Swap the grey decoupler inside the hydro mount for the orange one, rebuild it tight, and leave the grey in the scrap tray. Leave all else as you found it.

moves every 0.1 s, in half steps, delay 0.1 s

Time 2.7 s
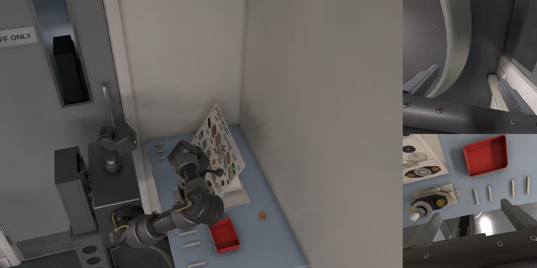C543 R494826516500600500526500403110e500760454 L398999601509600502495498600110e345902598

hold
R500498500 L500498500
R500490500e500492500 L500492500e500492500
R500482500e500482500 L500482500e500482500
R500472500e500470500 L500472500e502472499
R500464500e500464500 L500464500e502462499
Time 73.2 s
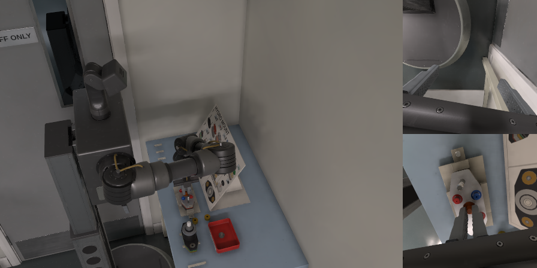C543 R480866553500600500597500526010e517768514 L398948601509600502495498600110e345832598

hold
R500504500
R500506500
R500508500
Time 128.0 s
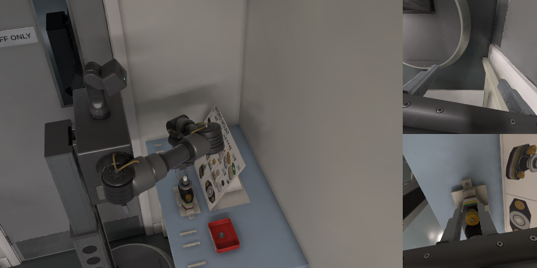C543 R475859570502600492597500526029e506761532 L398948601509600502495498600110e345832598

R513500446
R518500455
R517500486
R506500527
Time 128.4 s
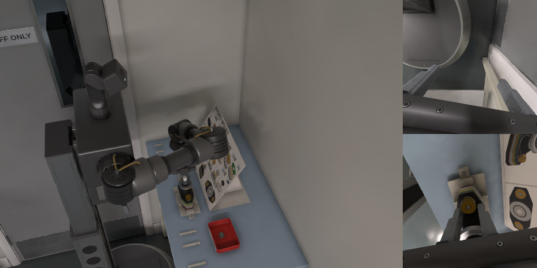C543 R478859562502600493597500526029e510761527 L398948601509600502495498600110e345832598

R490500554e472492537
R483500547e472496537
R484500515
R495500470
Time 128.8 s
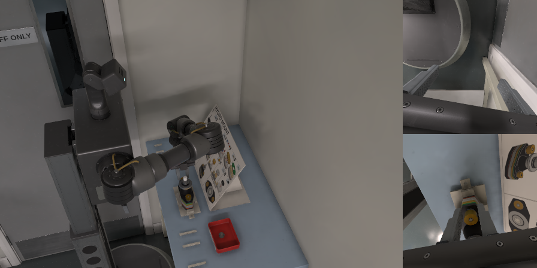C543 R476859570502600492597500526029e506761532 L398948602509600502495499600110e345832598

R509498444
R519500452
R518500484
R505500530
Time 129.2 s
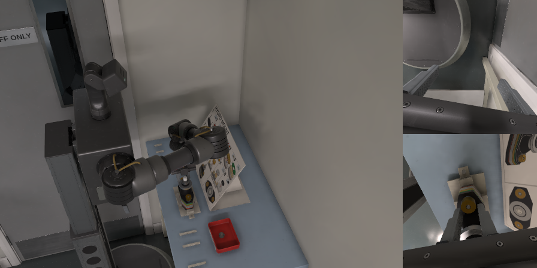C543 R478859562502600493597500526029e510761527 L398948601509600502495498600110e345832598

R489500557
R481500548
R482500516
R496500472
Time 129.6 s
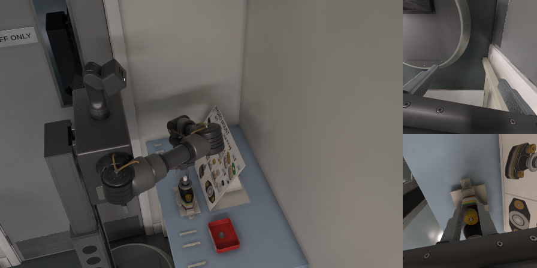C543 R476859570502600492597500526029e506761532 L398948602509600502495499600110e345832598

R510500446
R519500452
R518500484e512494485
R501500528e488492518
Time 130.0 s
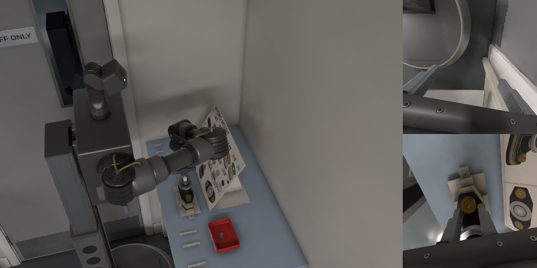C543 R478859562502600493597500526029e510762527 L398948601509600502495498600110e345832598

R484500553500498500500
R487500535508488502500
R498500494515472505500
R506500477513438506500
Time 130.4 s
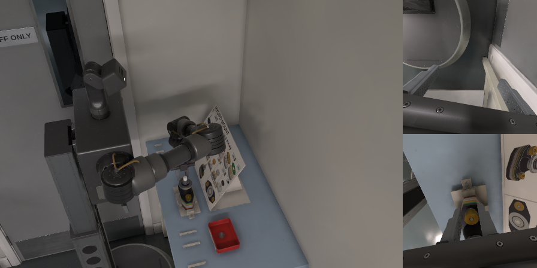C543 R476859569501600495595500531029e507761531 L398948602509600502495499600110e345832598

R505500485505412504500
R501500497501432502500
R498498504500470500500
Re502506496
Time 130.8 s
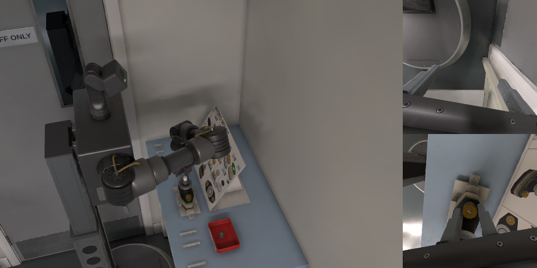C543 R477859566500600500571500570029e510759526 L398948601509600502495498600110e345832598

R502500499500500500484
hold
hold
R502500499
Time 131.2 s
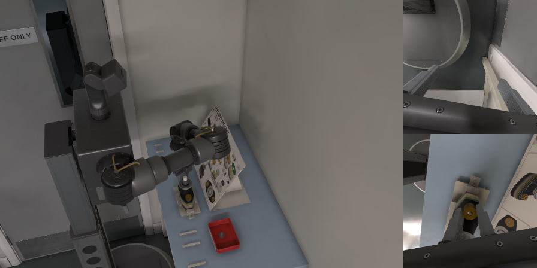C543 R476859566500600500571500571025e511760526 L398948601509600502495498600110e345832598

R502500499499506498500
R502500499499528498500
R502500499500552500500
R502500499500568500500
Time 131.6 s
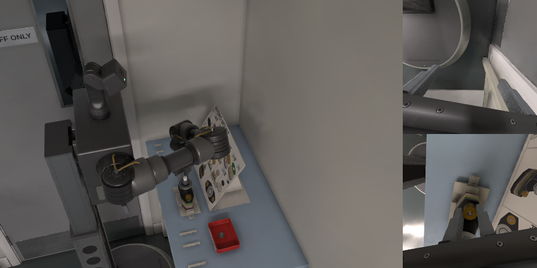C543 R477859566500600500578500562025e511760526 L398948601509600502495498600110e345832598

R500500500500568500500
R500500500500544500500
R500500500500518500500
hold
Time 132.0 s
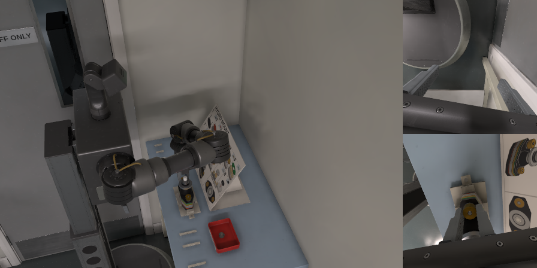C543 R477859566500600500596500529023e511764524 L398948601509600502495498600110e345832598

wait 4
R501500497
hold
hold
R501500497500532500500
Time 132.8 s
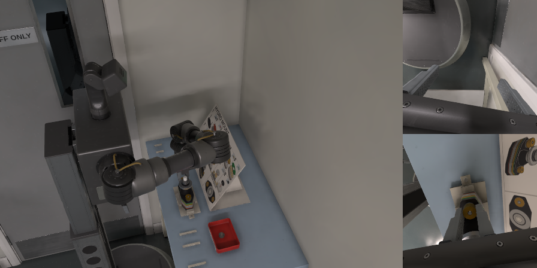C543 R477859566500600500596500529023e512764524 L398948601509600502495498600110e345832598

R501500497500560500500e501508497
R500500500500552500500
R500500500
hold
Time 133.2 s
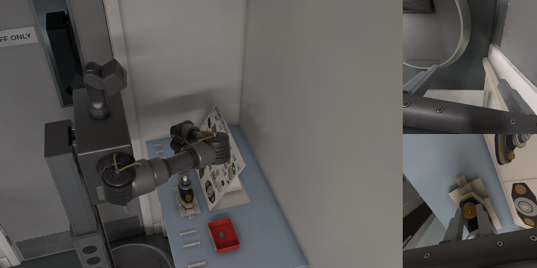C543 R477859566500600500600500502023e512765524 L398948601509600502495498600110e345832598

hold
R500500500500520500500
R500500500500536500510
R500500500500530500509
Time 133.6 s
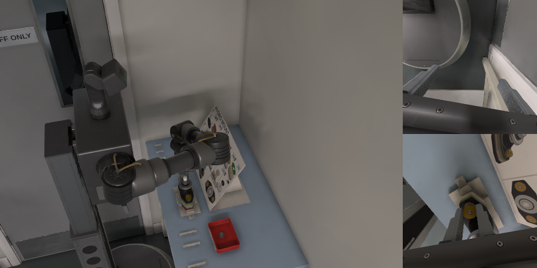C543 R477859566500600500600500494023e512765524 L398948601509600502495498600110e345832598

hold
hold
R500494500500502500500
R500458500e502454506
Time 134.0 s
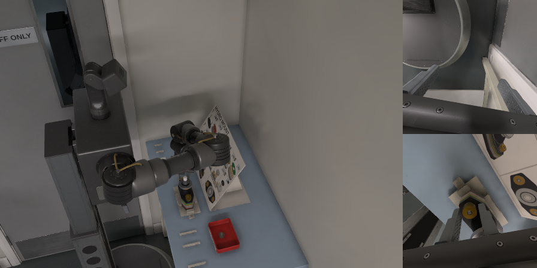C543 R477859566500600500599500485032e512766523 L398948601509600502495498600110e345832598

R500420500e504412507
R500396500e504396500
R501396494500500500511e500400493
R505398482e501400480
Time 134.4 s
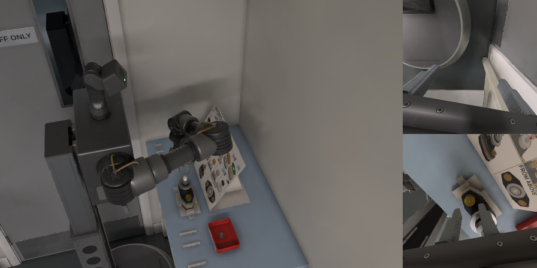C543 R477843566500600500599500484032e512752524 L398948601509600502495498600110e345832598

R508404468498500501522e503390465
R511406455e503396453
R512414449
R508448464
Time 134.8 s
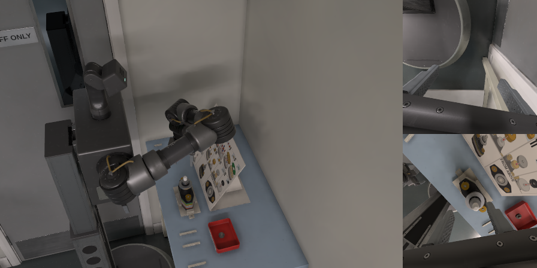C543 R479824559500600500599500484060e513731517 L398948601509600502495498600110e345832598

R505480485
hold
hold
R500500500
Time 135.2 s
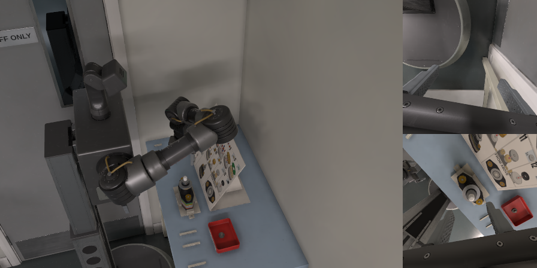C543 R479819556500600500599500484060e514725512 L398948601509600502495498600110e345832598

hold
hold
hold
hold
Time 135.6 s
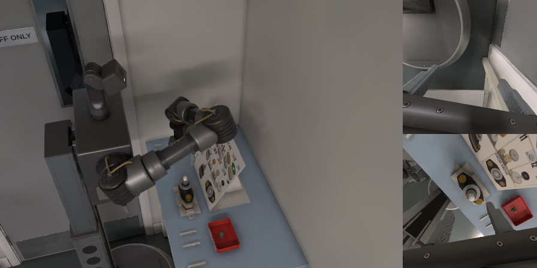C543 R479819556500600500599500484060e514725512 L398948601509600502495498600110e345832598

hold
hold
hold
hold
